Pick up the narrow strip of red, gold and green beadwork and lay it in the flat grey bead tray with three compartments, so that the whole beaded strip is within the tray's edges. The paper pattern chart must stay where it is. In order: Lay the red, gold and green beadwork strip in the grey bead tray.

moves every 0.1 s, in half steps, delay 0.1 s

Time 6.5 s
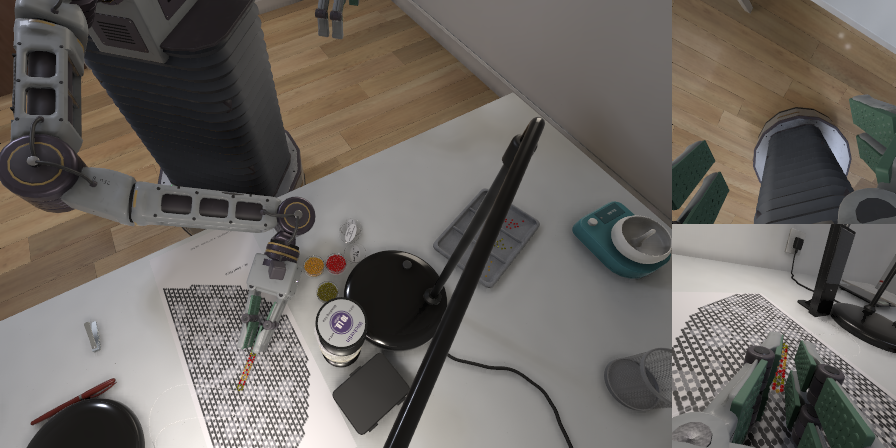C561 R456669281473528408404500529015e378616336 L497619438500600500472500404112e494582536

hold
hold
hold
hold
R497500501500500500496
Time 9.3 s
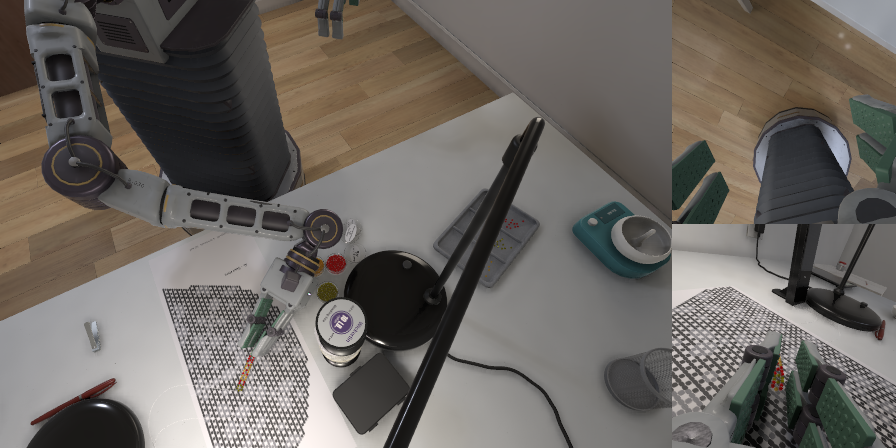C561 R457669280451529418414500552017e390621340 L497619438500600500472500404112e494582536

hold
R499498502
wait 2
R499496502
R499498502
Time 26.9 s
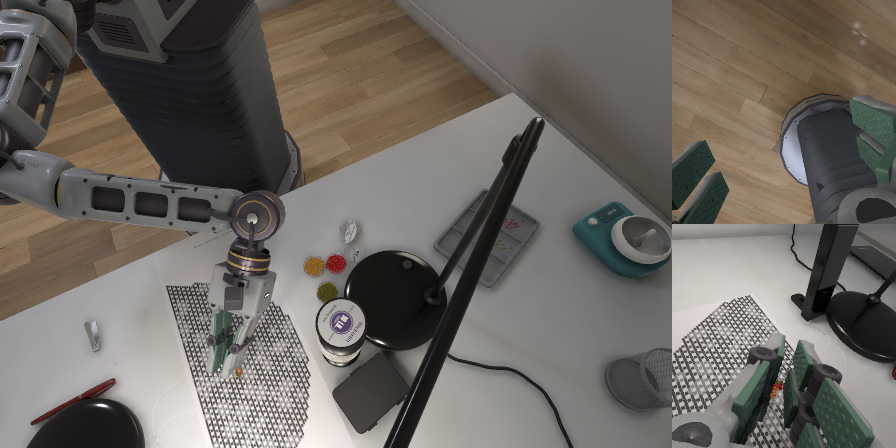C561 R450651271474557422405502532012e367604333 L500618485500600500472500404112e485582581

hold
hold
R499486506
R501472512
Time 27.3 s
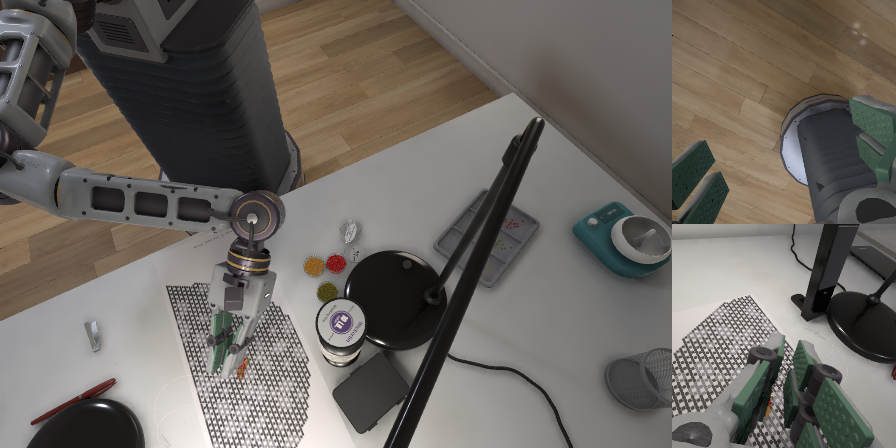C561 R450651271474557422405501533012e367604333 L500618485500600500472500404112e485582581

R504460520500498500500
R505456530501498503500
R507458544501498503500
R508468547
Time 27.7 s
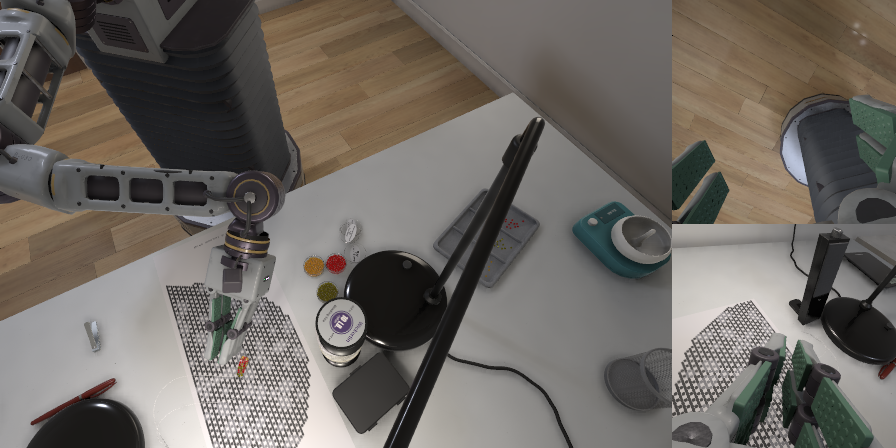C561 R451643276475557422405500531010e367602333 L500618485500600500472500404112e485582581

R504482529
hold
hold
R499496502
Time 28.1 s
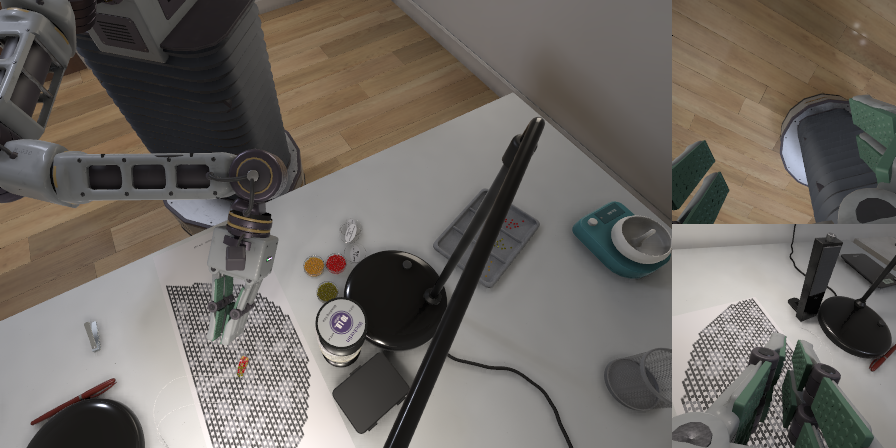C561 R452640280475557422405500531010e367602333 L500618485500600500472500404112e485582581

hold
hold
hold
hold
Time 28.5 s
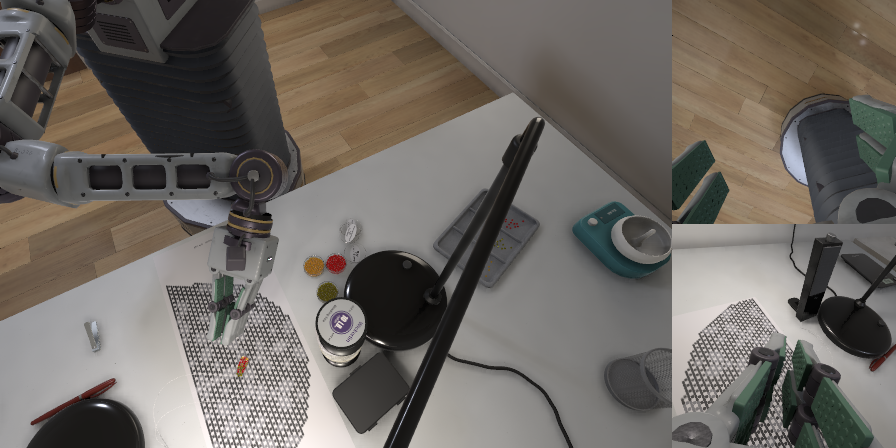C561 R453640280475557422405500531010e367602333 L500618485500600500472500404112e485582581

hold
hold
R496502498511500496530
R496510491524500492500
R492516485530500488500
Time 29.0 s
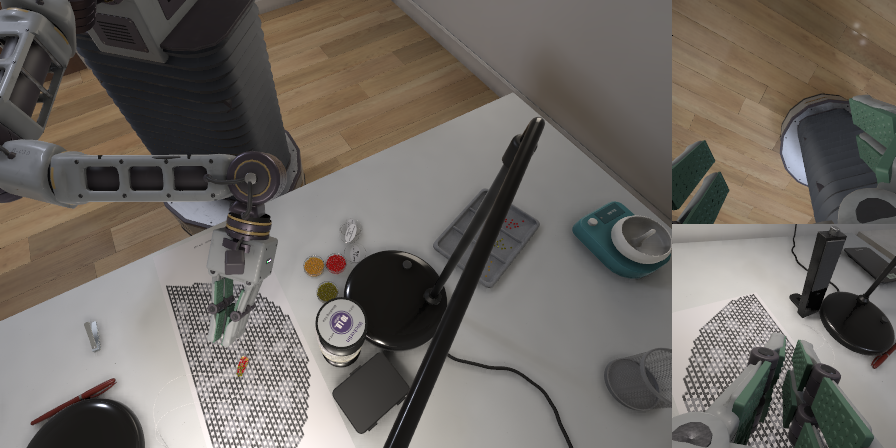C561 R452641280476562426405500531014e367602332 L500618485500600500472500404112e485582581

R492520485533498487500
R492518485535500488500
R494520486537500489500
R496520487535498488500
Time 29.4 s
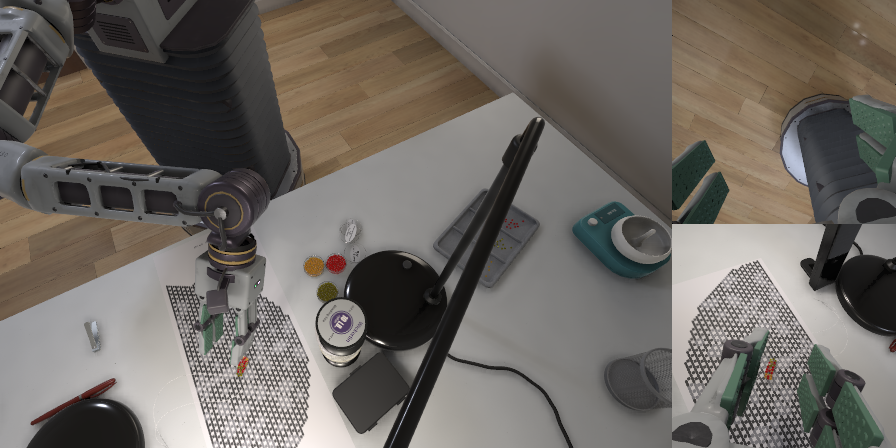C561 R451646276481581444405500531040e364600332 L500618485500600500472500404112e485582581

R496522487535498488500
R496520487535500488500
R495522488536500487500
R495522488533500487500
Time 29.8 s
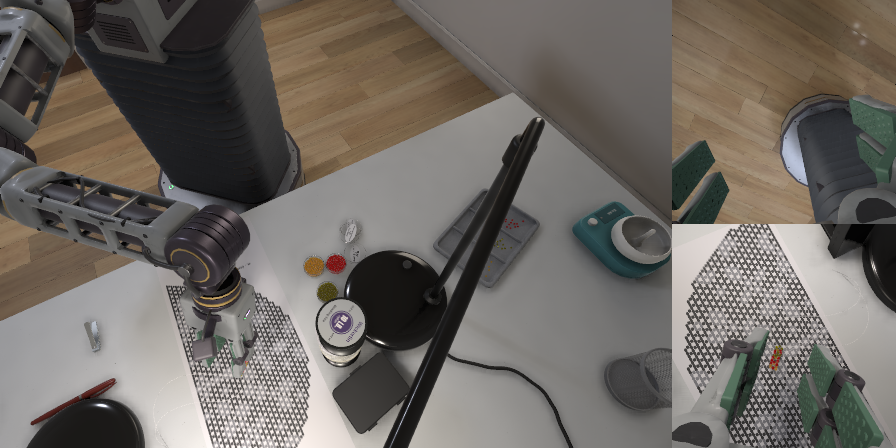C561 R450652272489594467405500531040e365600332 L500618485500600500472500404112e485582581

R493524487533500487500
R495522488535500488500
R496522489532500489500
R496520491530500490500
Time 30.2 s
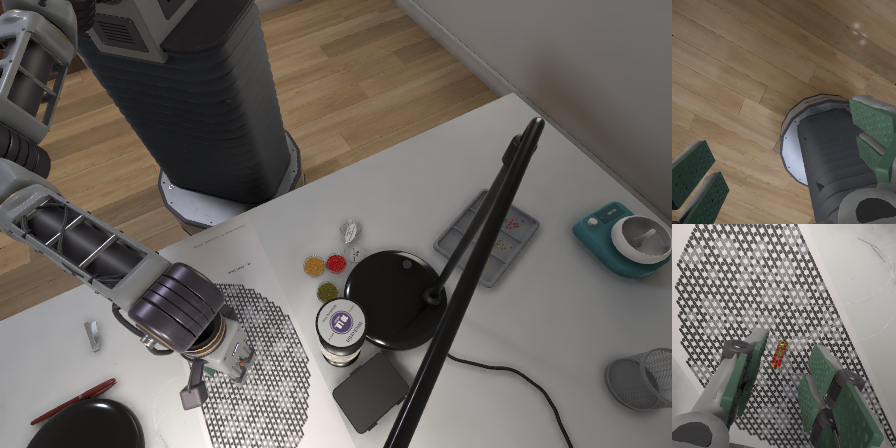C561 R449658269498600493405500531040e368602333 L500618485500600500472500404112e485582581

R497518492527500491500
R498514495522498491500
R497510496517498493500
R496504500
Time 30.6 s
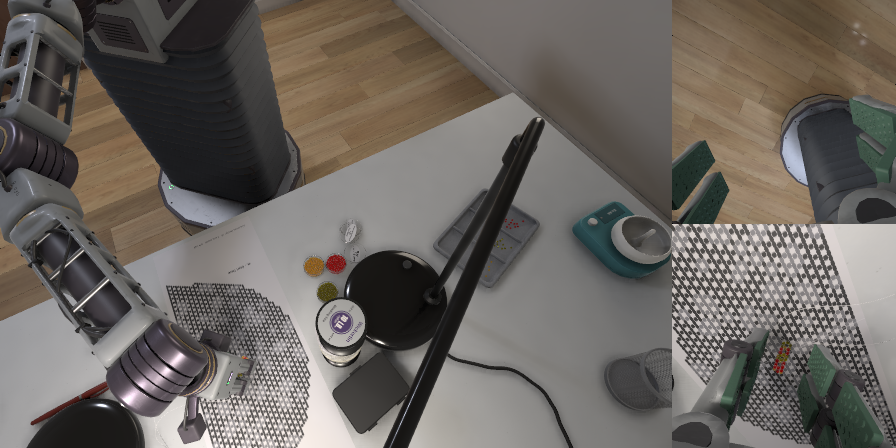C561 R449663267504599512405500530040e377606333 L500618484500600500472500404112e485582582

hold
R498496504500500500500
hold
hold
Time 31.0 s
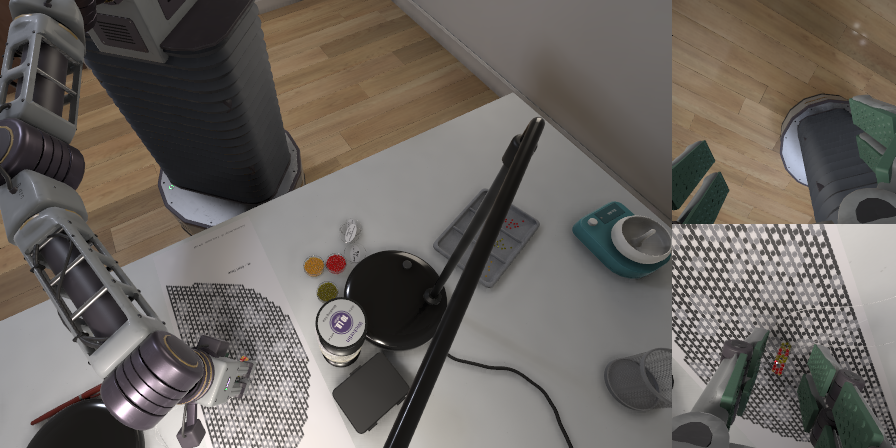C561 R449663267505599515405500530040e379606334 L500618485500600500472500404112e485582582

R499498502496500504481
R501500503494498508500
R503506504493498510500
R501512503492498512500
